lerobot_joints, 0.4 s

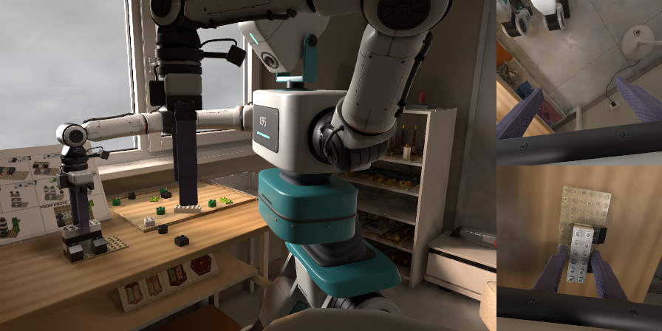R joints 88 24 -93 54 91 -86 2, 611 -215 81, 0 0 -100, -47 88 0, 44. L joints -18 132 42 113 -47 88 -135, 355 260 317, 0 0 -100, 0 100 0, 128. Torso joints 306. Base. Camera 393 811 467, -24 -95 -22, -97 25 0
{"right_j1.pos": 88.3, "right_j2.pos": 23.7, "right_j3.pos": -93.1, "right_j4.pos": 53.7, "right_j5.pos": 90.9, "right_j6.pos": -86.0, "right_j7.pos": 1.7, "right_grip.pos": 34, "left_j1.pos": -18.2, "left_j2.pos": 132.2, "left_j3.pos": 41.9, "left_j4.pos": 113.5, "left_j5.pos": -47.2, "left_j6.pos": 87.9, "left_j7.pos": -135.0, "left_grip.pos": 100, "t1.pos": 305.9, "forward.pos": 0.0, "left.pos": 0.0, "turn_left.pos": 0.0}

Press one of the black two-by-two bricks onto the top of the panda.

{"right_j1.pos": 91.7, "right_j2.pos": 28.0, "right_j3.pos": -91.3, "right_j4.pos": 58.7, "right_j5.pos": 91.5, "right_j6.pos": -90.3, "right_j7.pos": 2.3, "right_grip.pos": 34, "left_j1.pos": -18.2, "left_j2.pos": 132.2, "left_j3.pos": 41.9, "left_j4.pos": 113.6, "left_j5.pos": -47.1, "left_j6.pos": 87.8, "left_j7.pos": -135.0, "left_grip.pos": 100, "t1.pos": 305.9, "forward.pos": 0.0, "left.pos": 0.0, "turn_left.pos": 0.0}
